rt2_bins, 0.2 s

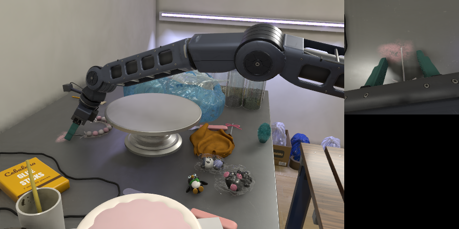R 187 1039 15, -16 50 -85, 95 31 0, 62. Camera -615 480 510, 88 22 -42, 26 -97 3

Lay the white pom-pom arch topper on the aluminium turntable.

0 128 128 128 128 128 128 203
